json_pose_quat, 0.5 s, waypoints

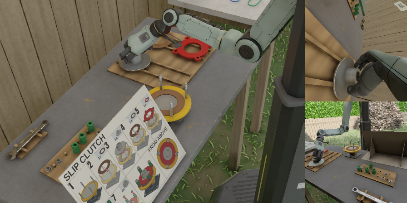R 469 530 59, 53 29 -80, -48 88 0, 66, tips 20 14 149, 30 99 150, 8 99 150, -13 49 79. Base. Camera -979 540 1149, 72 -3 -69, -11 -99 -6
{"arm": {"position": [0.469, 0.530, 0.059], "rotation": [0.309, -0.234, 0.918, 0.078], "gripper": 0.066, "thumb": [0.020, 0.014, 0.149], "index": [0.030, 0.099, 0.150], "middle": [0.008, 0.099, 0.150], "ring": [-0.013, 0.049, 0.079]}, "base": [0.000, 0.000, 0.000]}

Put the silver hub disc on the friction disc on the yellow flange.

{"arm": {"position": [0.469, 0.530, 0.057], "rotation": [0.309, -0.230, 0.920, 0.078], "gripper": 0.050, "thumb": [0.020, 0.022, 0.149], "index": [0.030, 0.090, 0.150], "middle": [0.008, 0.090, 0.150], "ring": [-0.013, 0.048, 0.080]}}
